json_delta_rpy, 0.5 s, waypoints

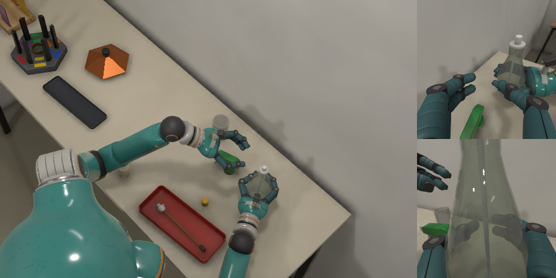R 577 216 98, 60 80 0, 80 -60 -1, 20, tips 0 -21 139, 12 16 139, -12 17 139. L 521 266 174, 81 -32 -48, -45 -88 -17, 38, tips 0 28 145, 12 -27 146, -12 -27 147. Base. Camera 63 -516 1607, 22 50 -84, 94 -33 5

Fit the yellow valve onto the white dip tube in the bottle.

{"right": {"position": {"x": -0.2, "y": -0.9, "z": -4.8}, "rotation": {"roll": 0.1, "pitch": 0.0, "yaw": -0.1}, "grip": 0.04, "thumb": {"thumb_x": 0.0, "thumb_y": 28.9, "thumb_z": -14.8}, "index": {"index_x": 0.0, "index_y": -18.1, "index_z": -8.7}, "middle": {"middle_x": 0.0, "middle_y": -18.0, "middle_z": -8.9}}, "left": {"position": {"x": -33.4, "y": 1.6, "z": -42.1}, "rotation": {"roll": 3.2, "pitch": 20.5, "yaw": 4.7}, "thumb": {"thumb_x": 0.0, "thumb_y": 0.4, "thumb_z": 0.0}, "index": {"index_x": 0.0, "index_y": 0.1, "index_z": 0.0}, "middle": {"middle_x": 0.0, "middle_y": -1.0, "middle_z": -0.2}}, "base": {"forward": 0.0, "left": 0.1, "turn_left": 0.0}}
